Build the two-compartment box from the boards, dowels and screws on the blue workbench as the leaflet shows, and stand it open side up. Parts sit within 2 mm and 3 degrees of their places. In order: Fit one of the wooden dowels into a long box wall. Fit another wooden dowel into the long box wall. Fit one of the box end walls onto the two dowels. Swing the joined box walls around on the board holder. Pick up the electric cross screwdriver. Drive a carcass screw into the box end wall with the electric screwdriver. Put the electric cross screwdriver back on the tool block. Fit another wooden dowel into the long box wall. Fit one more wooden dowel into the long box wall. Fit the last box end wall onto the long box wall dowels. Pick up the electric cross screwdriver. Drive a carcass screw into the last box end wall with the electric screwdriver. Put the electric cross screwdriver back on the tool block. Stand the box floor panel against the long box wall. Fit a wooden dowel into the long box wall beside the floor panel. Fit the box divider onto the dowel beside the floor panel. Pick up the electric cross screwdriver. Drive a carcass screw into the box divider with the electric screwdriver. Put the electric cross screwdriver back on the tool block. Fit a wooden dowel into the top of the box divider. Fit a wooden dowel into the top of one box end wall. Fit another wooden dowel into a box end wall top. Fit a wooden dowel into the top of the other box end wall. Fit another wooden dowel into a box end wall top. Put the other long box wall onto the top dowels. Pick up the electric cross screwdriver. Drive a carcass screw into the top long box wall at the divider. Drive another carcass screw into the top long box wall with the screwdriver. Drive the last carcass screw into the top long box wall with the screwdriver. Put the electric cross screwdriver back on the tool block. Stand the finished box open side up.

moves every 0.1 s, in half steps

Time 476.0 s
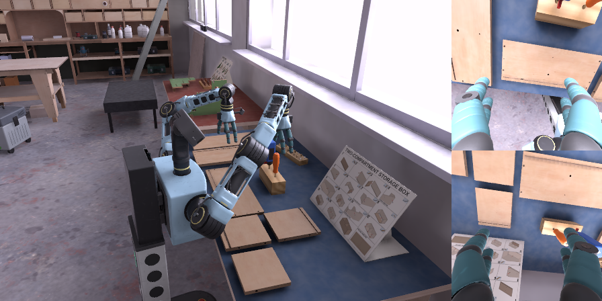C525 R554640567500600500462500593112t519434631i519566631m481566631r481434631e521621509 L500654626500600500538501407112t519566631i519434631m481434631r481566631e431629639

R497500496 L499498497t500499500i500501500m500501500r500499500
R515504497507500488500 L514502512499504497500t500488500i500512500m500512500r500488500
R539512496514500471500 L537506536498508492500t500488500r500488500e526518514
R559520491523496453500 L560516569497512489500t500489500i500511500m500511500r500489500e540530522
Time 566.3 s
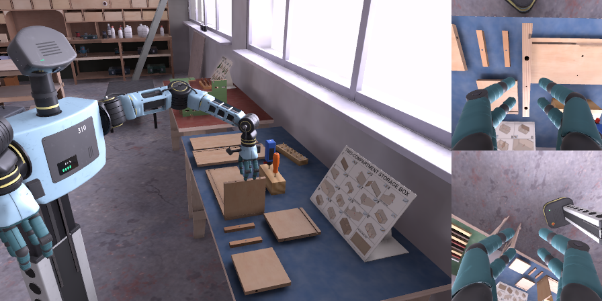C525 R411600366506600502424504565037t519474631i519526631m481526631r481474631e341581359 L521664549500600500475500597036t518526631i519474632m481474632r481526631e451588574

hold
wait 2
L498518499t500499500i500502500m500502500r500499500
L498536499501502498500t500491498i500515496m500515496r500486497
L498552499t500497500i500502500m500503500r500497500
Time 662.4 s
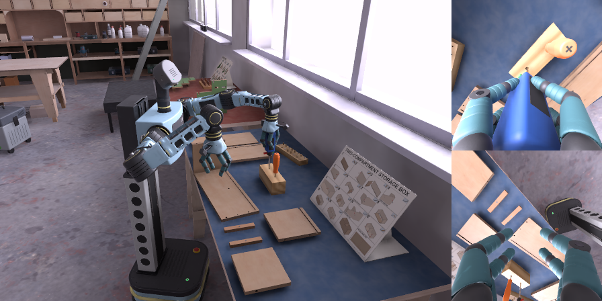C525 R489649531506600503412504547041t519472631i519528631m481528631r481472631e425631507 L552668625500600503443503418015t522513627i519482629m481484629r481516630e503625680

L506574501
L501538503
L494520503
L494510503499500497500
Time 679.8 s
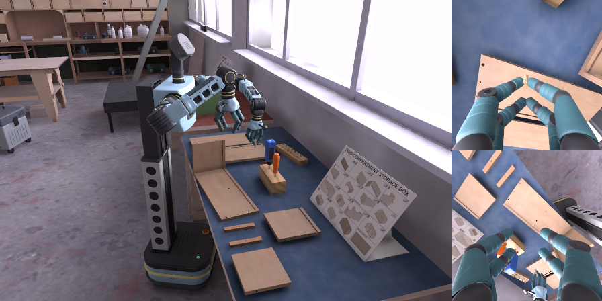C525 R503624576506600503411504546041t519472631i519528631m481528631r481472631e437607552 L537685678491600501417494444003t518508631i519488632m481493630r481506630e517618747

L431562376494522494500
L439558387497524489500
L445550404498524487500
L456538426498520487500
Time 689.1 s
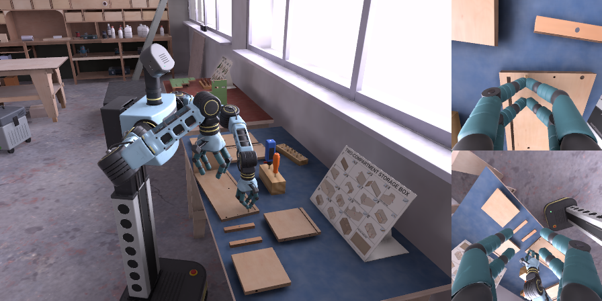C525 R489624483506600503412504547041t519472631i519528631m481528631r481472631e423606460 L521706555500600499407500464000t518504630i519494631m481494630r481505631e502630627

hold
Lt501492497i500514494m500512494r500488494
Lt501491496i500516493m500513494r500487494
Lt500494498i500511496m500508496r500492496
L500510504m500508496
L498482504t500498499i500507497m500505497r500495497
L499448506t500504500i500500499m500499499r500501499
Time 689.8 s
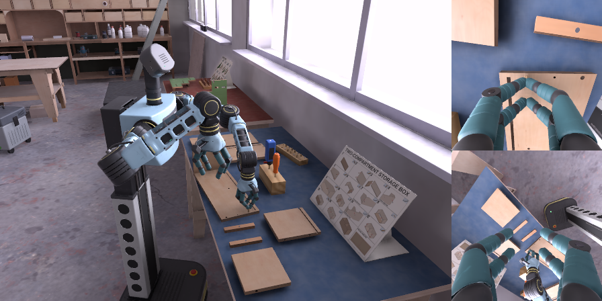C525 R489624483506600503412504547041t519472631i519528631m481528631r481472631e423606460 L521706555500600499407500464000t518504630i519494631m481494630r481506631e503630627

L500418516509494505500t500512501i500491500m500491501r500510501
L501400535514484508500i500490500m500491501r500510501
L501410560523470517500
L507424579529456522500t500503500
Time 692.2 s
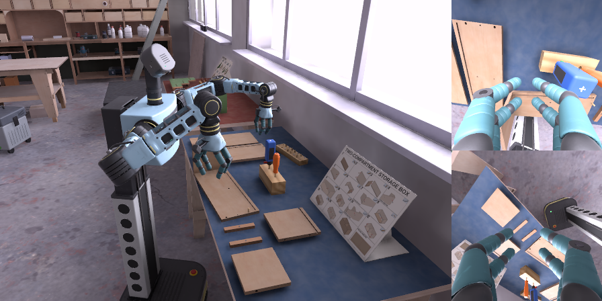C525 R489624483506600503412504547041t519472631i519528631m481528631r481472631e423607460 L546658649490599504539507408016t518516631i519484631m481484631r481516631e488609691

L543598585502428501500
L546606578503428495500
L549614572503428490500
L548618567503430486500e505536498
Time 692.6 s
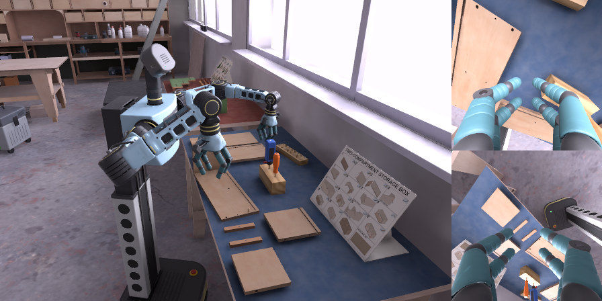C525 R489624483506600503412504547041t519472631i519528631m481528631r481472631e423607460 L552672660489599500569508428016t518516631i519484631m481484631r481516631e488615691

L542614561504436484500e505530496
L534602555504444484500e503530495
L524582543503458486500
L517560532504468489500
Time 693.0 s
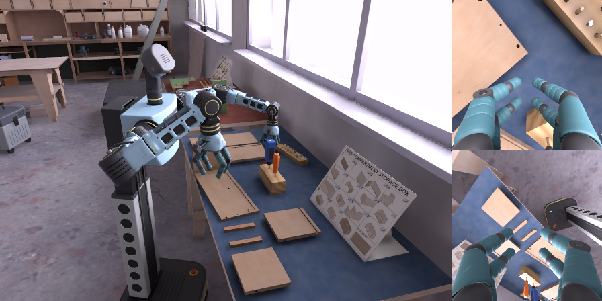C525 R489624483506600503412504547041t519472631i519528631m481528631r481472631e423607460 L560692671497600499591503459016t518516631i519484631m481484631r481516631e489620690

L510536519502482492500
hold
hold
hold
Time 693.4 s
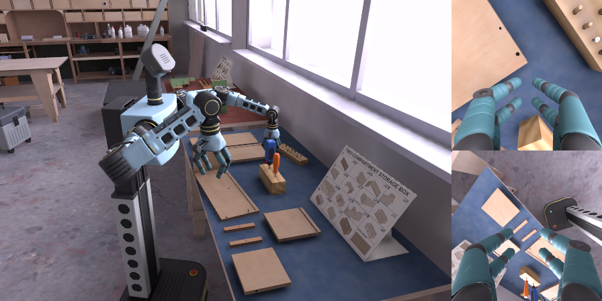C525 R489624483506600503412504547041t519472631i519528631m481528631r481472631e423607460 L562697673500600500594500466016t518516631i519484631m481484631r481516631e489622690

hold
L497498501
hold
B506501500
B517501500
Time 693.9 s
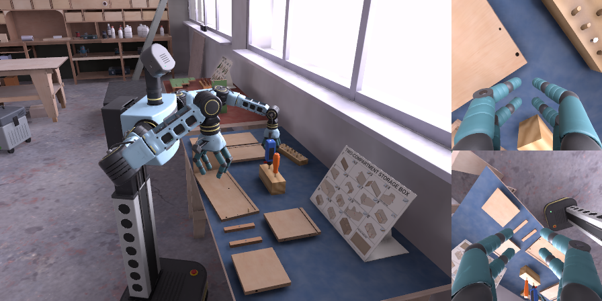C525 R490623483506600503412504547041t519472631i519528631m481528631r481472631e424607460 L562696673501600500594500466016t518516631i519484631m481484631r481516631e489622690

B530502500
B540503500
B547504501
B549504501
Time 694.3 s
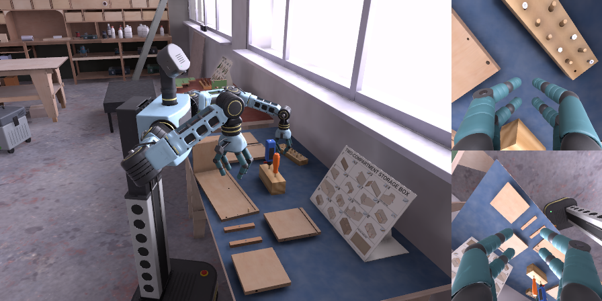C525 R508624482506600503412504547041t519472631i519528631m481528631r481472631e439606459 L580697672500600500594500466016t518516631i519484631m481484631r481516631e505622689

B548504500
B543503500
B535503500
B524502501
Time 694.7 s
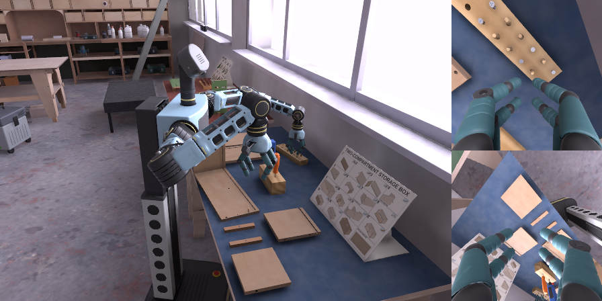C525 R525624481506600503412504547041t519472631i519528631m481528631r481472631e457607458 L597697671500600500594500466016t518516631i519484631m481484631r481516631e522622688

B512501500
hold
hold
hold
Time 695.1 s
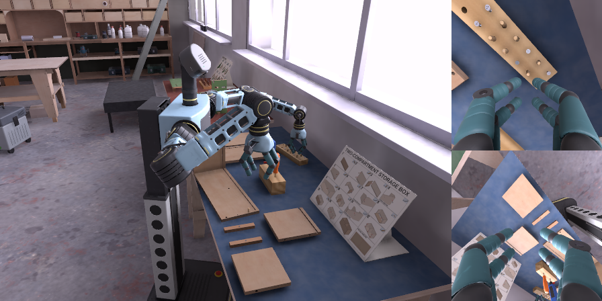C525 R525623481506600503412504547041t519472631i519528631m481528631r481472631e460607458 L598696671500600500594500466016t518516631i519484631m481484631r481516631e525622688

hold
hold
hold
hold
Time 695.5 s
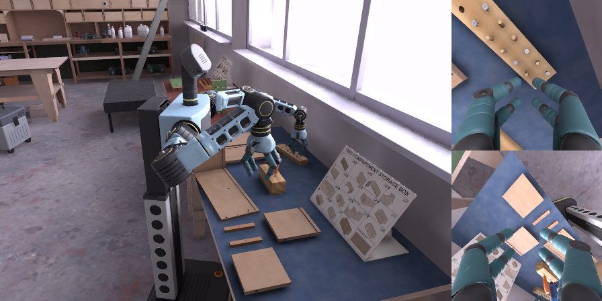C525 R527624481506600503412504547041t519472631i519528631m481528631r481472631e460607458 L599697671500600500594500466016t518516631i519484631m481484631r481516631e526622688

hold
hold
hold
hold
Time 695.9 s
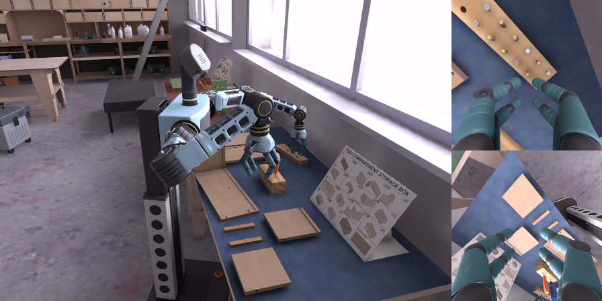C525 R526624481506600503412504547041t519472631i519528631m481528631r481472631e460607458 L598696671500600500594500466016t518516631i519484631m481484631r481516631e526622688

hold
hold
hold
L499516502
L500532500
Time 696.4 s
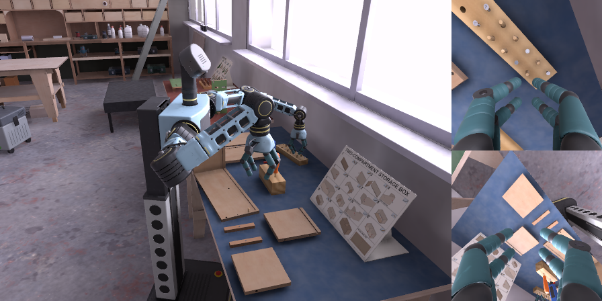C525 R526624481506600503412504547041t519472631i519528631m481528631r481472631e460607458 L598697671500600500594500466016t518516631i519484631m481484631r481516631e526622688

L500542500
L500538500
L500532500
L497526501
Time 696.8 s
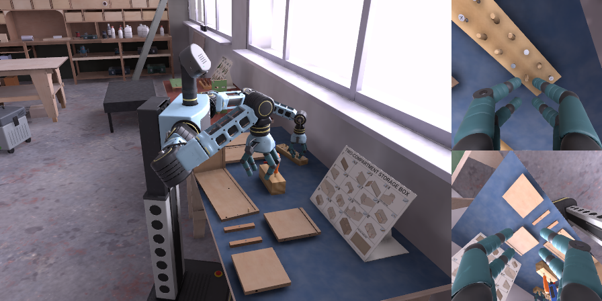C525 R526624481506600503412504547041t519472631i519528631m481528631r481472631e460607458 L599703671500600500594500466016t518516631i519484631m481484631r481516631e527625686

L497516501
hold
hold
hold
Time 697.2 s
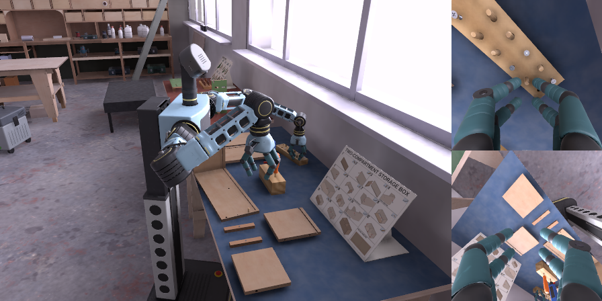C525 R526624481506600503412504547041t519472631i519528631m481528631r481472631e460607458 L599706671500600500594500466016t518516631i519484631m481484631r481516631e527626685

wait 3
L498500499
L496500498t500495500i500505500m500505500r500494500
hold
Lt500495500i500505500m500505500r500494500
Lt500495500i500505500m500506500r500494500
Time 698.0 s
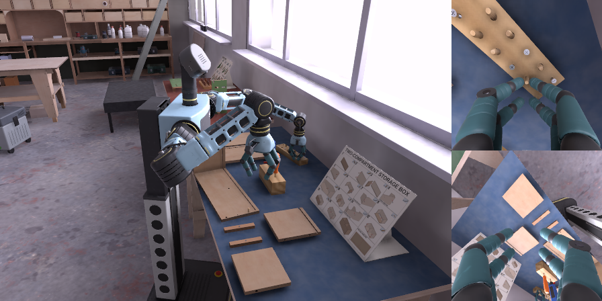C525 R526624481506600503412504547041t519472631i519528631m481528631r481472631e460607458 L599706671500600500594500466007t518511631i519488631m481489631r481511631e527626685

Lt500495500i500505500m500505500r500494500
Lt500499500i500500499m500506500r500494500
Lt500497498i500505498m500503498r500497498
Lt500495497i500508496m500506496r500494496
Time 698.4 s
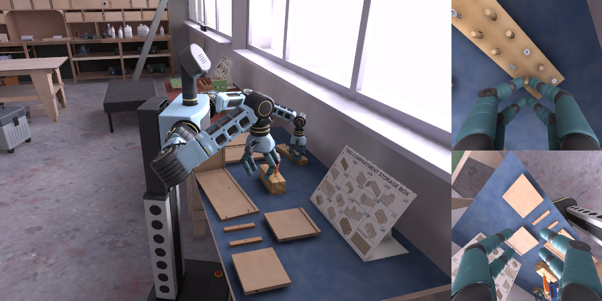C525 R526624481506600503412504547041t519472631i519528631m481528631r481472631e460607458 L599706671500600500594500466004t518509631i519489631m481493631r481506631e527626685

Lm500505497
Li500509497m500506497r500494497
hold
hold
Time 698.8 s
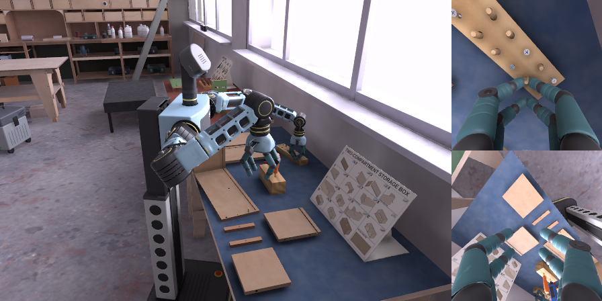C525 R526624481506600503412504547041t519472631i519528631m481528631r481472631e460607458 L599706671500600500594500466003t518509631i519490631m481493630r481506630e527626685

L497486501i500508497m500505498
L497470501
L497454501
L496442498
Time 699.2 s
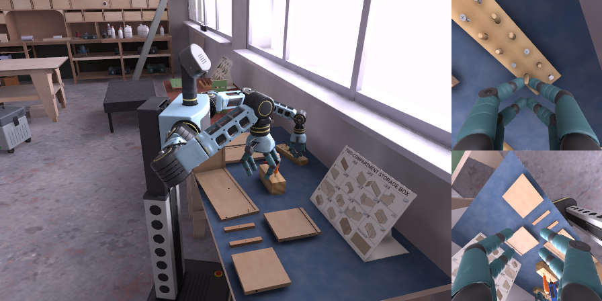C525 R526624481506600503412504547041t519472631i519528631m481528631r481472631e460607458 L599701671500600500594500466003t518509631i519490631m481493630r481506630e526624686

L494416485497508501500
L489392466495520502500
L479374443493538505500
L470368422492552507500
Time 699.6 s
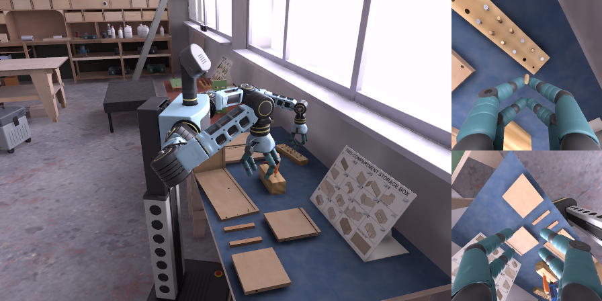C525 R526624481506600503412504547041t519472631i519528631m481528631r481472631e460607458 L597684665499600498589499455003t518509631i519490631m481493630r481506630e524619689

L458370406492564507500
L451376398493570508500
L446386393497574505500e511460483
L444398390500576504500e515458476
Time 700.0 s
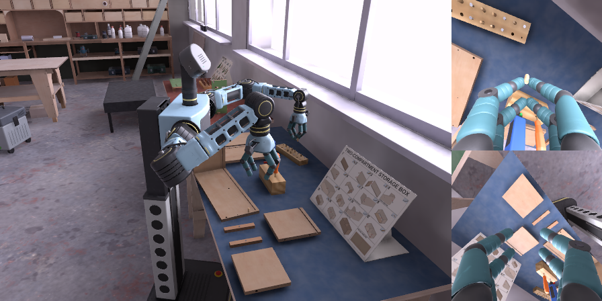C525 R526624481506600503412504547041t519472631i519528631m481528631r481472631e460607458 L589664648495600496565500424003t518509631i519490631m481493630r481506630e524613689

L444412385501578503500
L444426381504578502500
L443442378504576500500
L444454374506576497500
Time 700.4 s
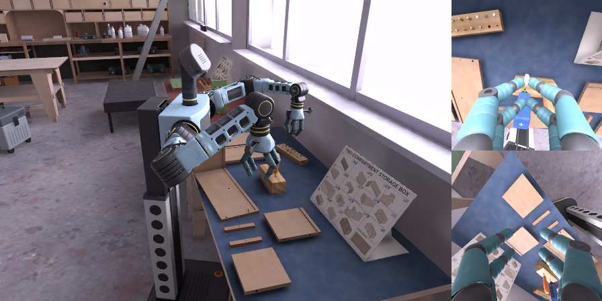C525 R526624481506600503412504547041t519472631i519528631m481528631r481472631e460606458 L581653629495600501528502404003t518509631i519490631m481493630r481506630e528607683

L440470372505576496500
L438482368505576496500
L431498367505576496500e534482430
L426510364502576496500
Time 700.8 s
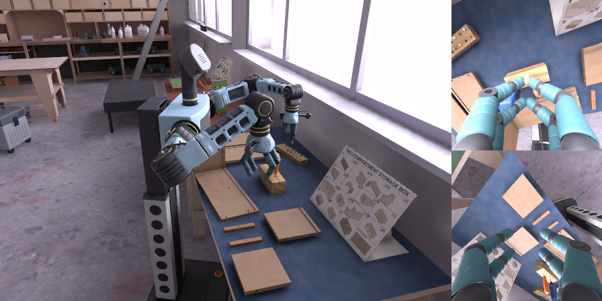C525 R526624481506600503412504547041t519472631i519528631m481528631r481472631e460606458 L571650608499600506485506401003t518509631i519490631m481493630r481506630e534604673

L418526366499574497500
L410538369496574500500
L403552377492572502500
L397564385489570508500
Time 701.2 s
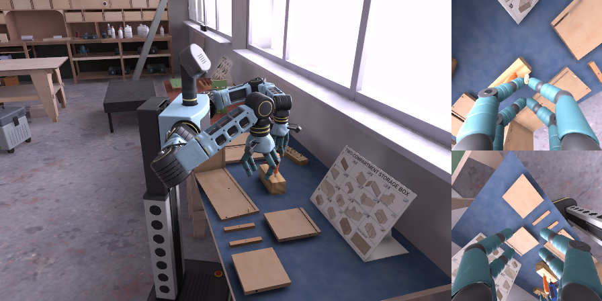C525 R526624481506600503412504547041t519472631i519528631m481528631r481472631e460607458 L557656586502600505446505416003t518509631i519490631m481493630r481506630e539604660

L393578399484566512500
L392592414483564514500
L393608433484564516500
L397620446489564517500
